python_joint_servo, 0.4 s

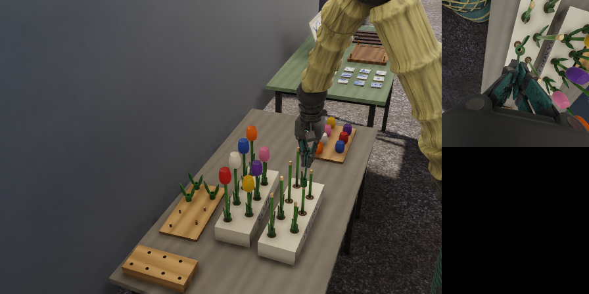R joints 154 4 -57 132 35 -35 31, 356 -587 253, 0 0 -100, 89 -45 0, 3. Torso joints 617. Base. Camera 619 574 1043, 1 -85 -53, -100 3 -5
arm.servo_j([2.695, 0.078, -1.002, 2.312, 0.611, -0.610, 0.546])
arm.gripper.move(0.003)
torso.move(0.617)
base.move(0.000, 0.000, 0.000)

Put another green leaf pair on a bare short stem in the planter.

arm.servo_j([2.693, 0.088, -0.995, 2.316, 0.616, -0.595, 0.542])
arm.gripper.move(0.000)
